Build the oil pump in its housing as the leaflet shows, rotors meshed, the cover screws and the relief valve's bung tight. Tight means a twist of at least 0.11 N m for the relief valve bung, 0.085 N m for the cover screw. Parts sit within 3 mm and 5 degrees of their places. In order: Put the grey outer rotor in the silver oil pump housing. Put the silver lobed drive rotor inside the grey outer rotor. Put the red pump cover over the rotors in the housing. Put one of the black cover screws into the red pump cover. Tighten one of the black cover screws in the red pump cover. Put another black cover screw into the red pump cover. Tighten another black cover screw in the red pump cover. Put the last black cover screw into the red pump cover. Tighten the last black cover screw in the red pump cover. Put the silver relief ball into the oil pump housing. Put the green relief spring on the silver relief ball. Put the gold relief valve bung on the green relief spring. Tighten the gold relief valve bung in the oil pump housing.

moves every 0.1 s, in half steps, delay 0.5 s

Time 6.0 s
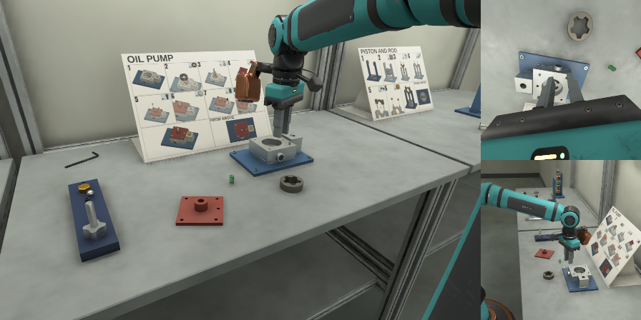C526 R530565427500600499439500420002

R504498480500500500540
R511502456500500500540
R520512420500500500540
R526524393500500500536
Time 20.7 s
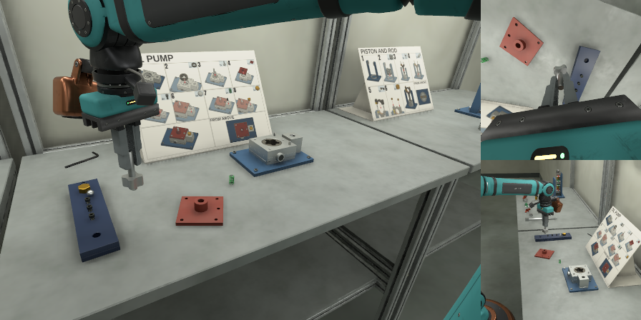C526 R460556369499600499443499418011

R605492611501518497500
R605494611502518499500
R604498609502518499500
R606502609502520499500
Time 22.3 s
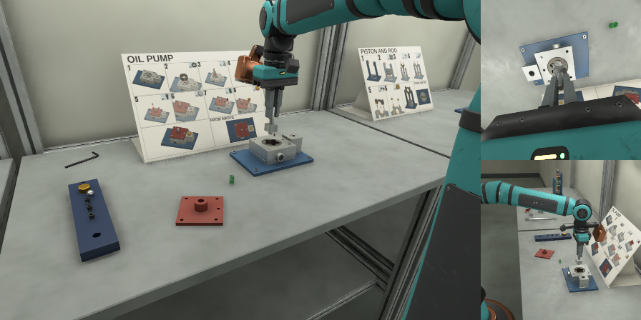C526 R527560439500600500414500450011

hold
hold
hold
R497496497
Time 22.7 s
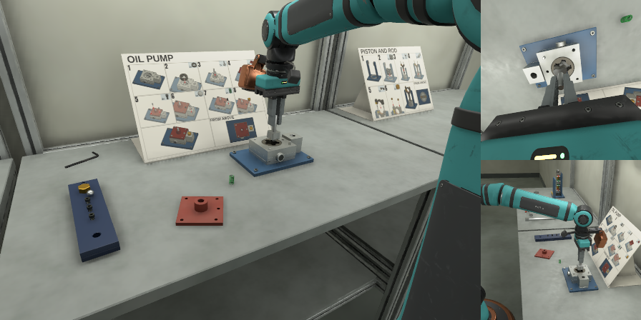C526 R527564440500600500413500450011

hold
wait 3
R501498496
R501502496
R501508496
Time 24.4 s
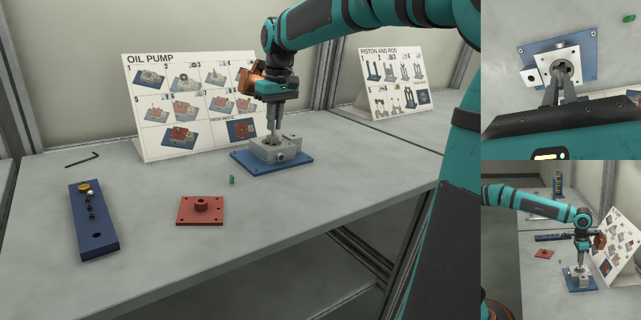C526 R527567439501600500413500450011

R499510498
R501510497
R501508496
R501506496501500502511
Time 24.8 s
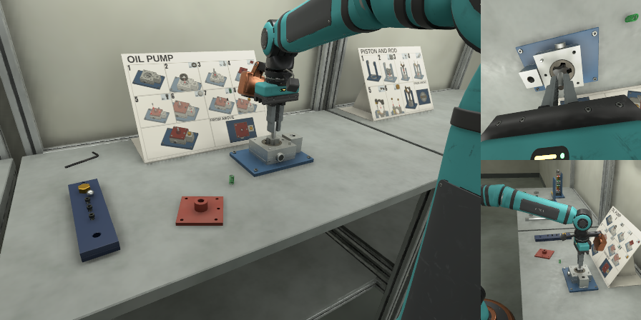C526 R527569439500600500413500450011

hold
hold
hold
hold
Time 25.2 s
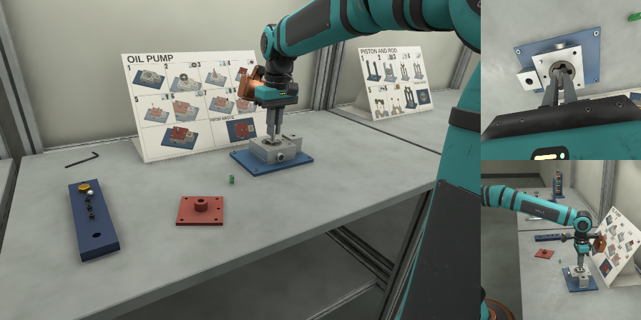C526 R527571440500600500413500450011

hold
R499484498
R499472498
R499456498
R498450494
R487442479
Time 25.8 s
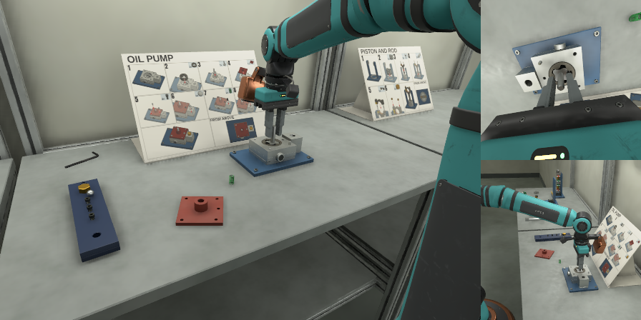C526 R527571439500600500413500450022

R473442456499502498528
R452450421
R435464397
R424480380
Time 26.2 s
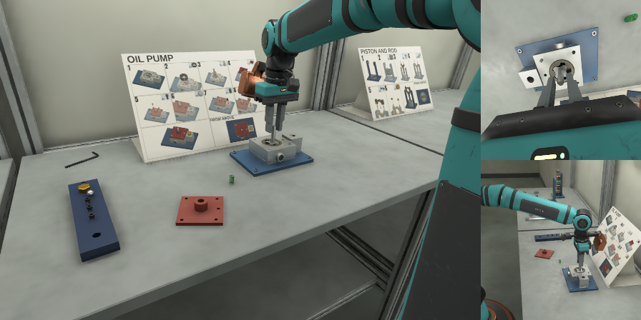C526 R527566439500600500413500450022

R422494374501502502500
R419506373
R419514373
R420522375498502501500
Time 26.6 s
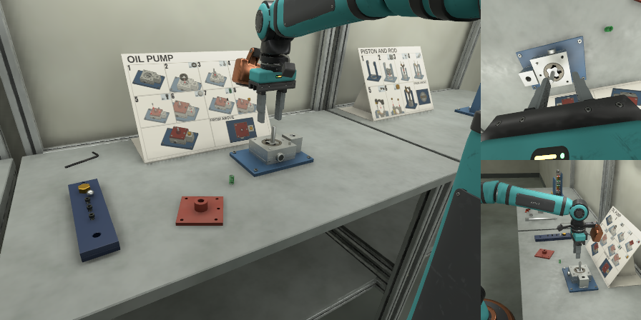C526 R520557429501600500413501451050

R422530376
R424540380
R427550383499502503500
R435566397
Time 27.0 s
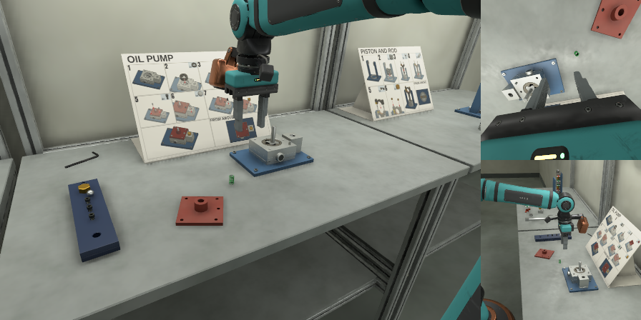C526 R506558407500600501413501451050

R447576414
R465570442
R481554468
R494532487
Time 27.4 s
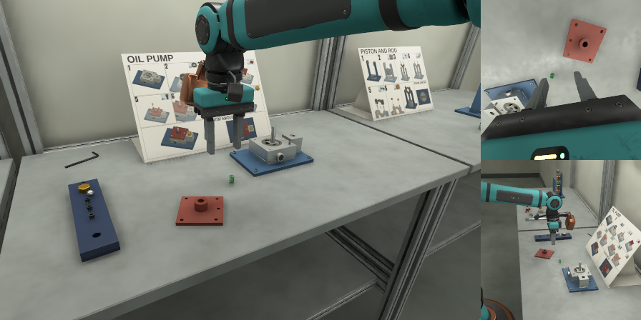C526 R492564387501600500412501452050

R499514496500502500500
hold
hold
hold
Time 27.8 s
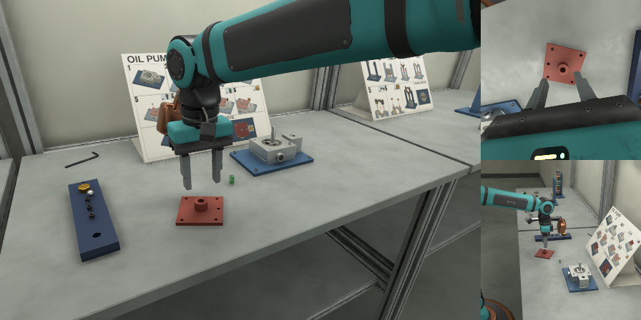C526 R485576375500600500412501453050

hold
hold
R502498499
hold
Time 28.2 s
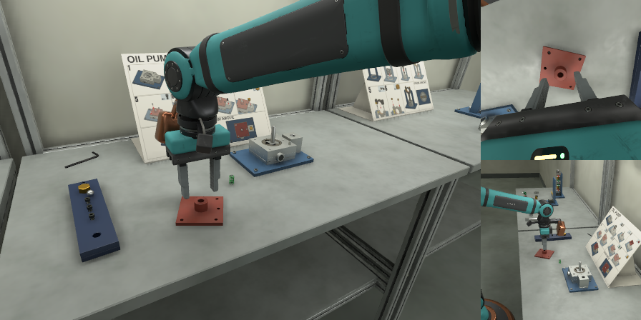C526 R484578375501600500411501454050

hold
R503508501
R503518501
R503528501
R502532499
R502530499
R501526497
R501518497
R499512498
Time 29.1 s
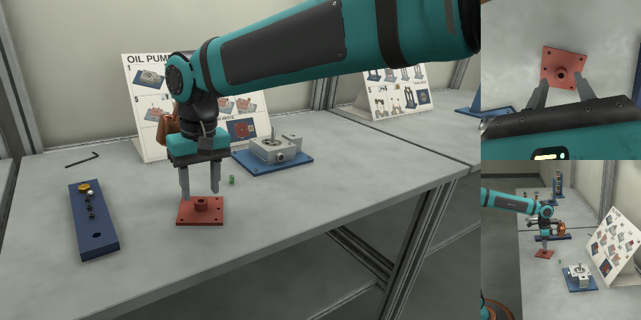C526 R485581375501600500411501454050

R500506500
hold
R502500499
R502498499501500502460
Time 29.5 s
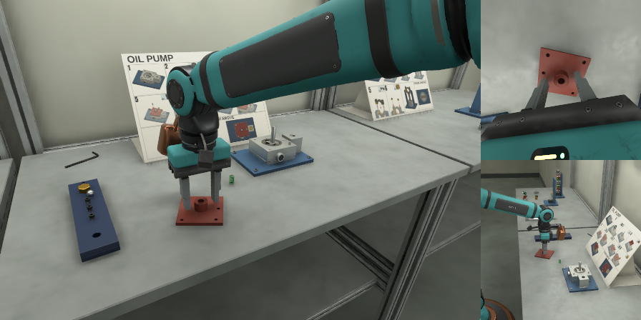C526 R485586375501600500411501454050

R501498497501500502460
R501498497500500500460
hold
hold
R502498499500500500460
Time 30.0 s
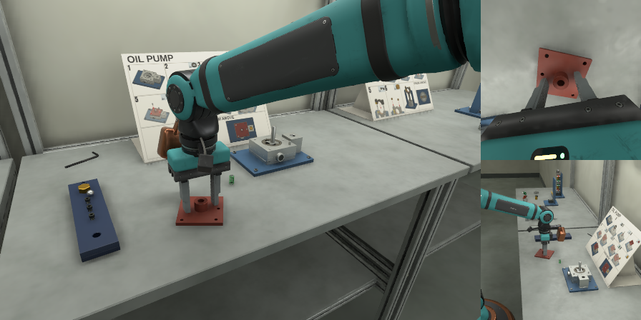C526 R484587375501600500411501454050

R502498499500500500474
hold
hold
hold
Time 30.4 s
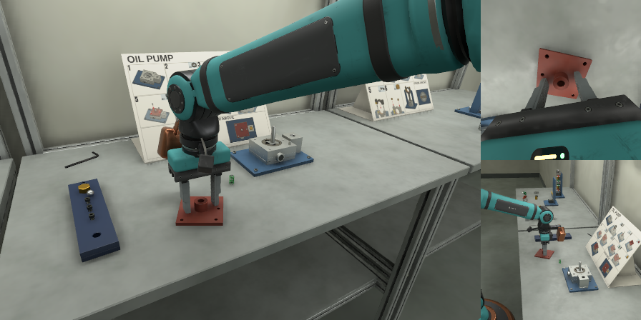C526 R484587375500600500411500454031

R502482499500498500500
R505464503500496500500
R511428515500492500500
R521400531501488502500
R537384555501484502500
R552386576500482500500
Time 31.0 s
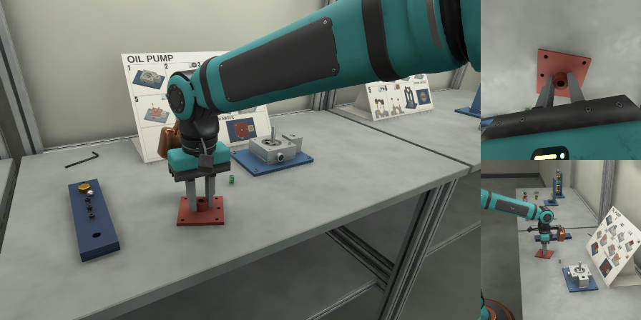C526 R485587375500600500411500454026

R564402595500480500500
R570418608501480497500
R577432616502480499500
R580444619502480499500
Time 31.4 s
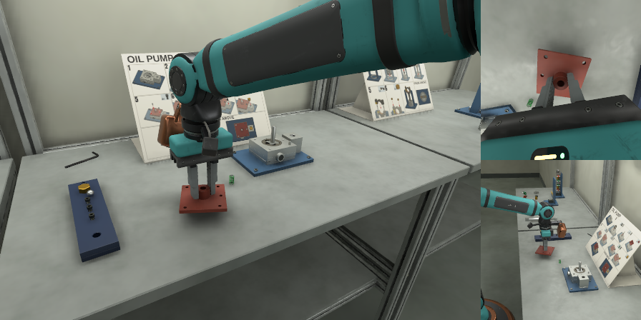C526 R487575378500600500414500449026

R581456623500480500500
R582466625501480497500
R583478629501482497500
R583490627501482497500
